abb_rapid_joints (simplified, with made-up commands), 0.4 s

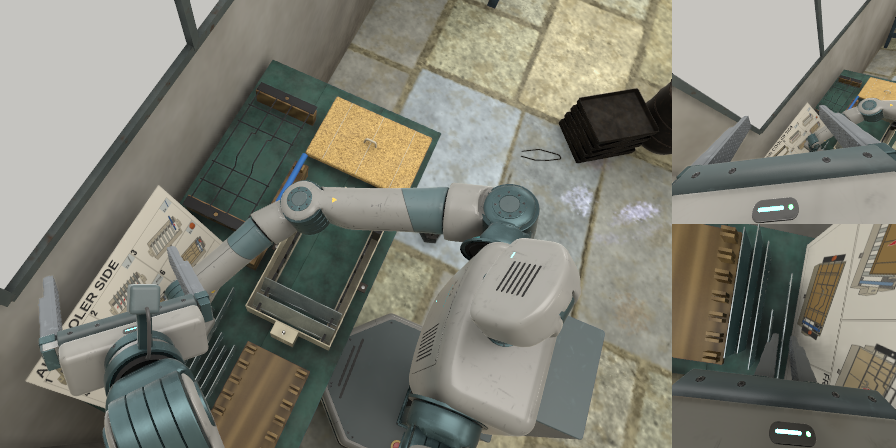R joints 70 -7 -96 53 -95 60 -30, 646 200 61, 0 29 -96, 100 -2 0, 20. L joints -10 139 49 94 -43 56 -10, 576 200 847, 66 -44 -61, -69 -68 -24, 128. Torso joints 923. Base. Camera 308 267 1460, 8 -36 -93, -92 -39 7
T_ROB_R: MoveAbsJ [70.3,-7.4,-96.1,52.7,-95.4,60.3,-29.5], v10, fine, tool0;
T_ROB_R: g_MoveTo 20.3;
T_ROB_L: MoveAbsJ [-10.3,139.3,49.2,94.5,-42.5,56.2,-10.0], v10, fine, tool0;
T_ROB_L: g_MoveTo 128.0;
Set_torso [922.8];
Set_base [0.0,0.0,0.0];

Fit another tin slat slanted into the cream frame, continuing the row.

T_ROB_R: MoveAbsJ [67.7,-10.3,-96.6,46.6,-95.8,58.4,-32.6], v80, fine, tool0;
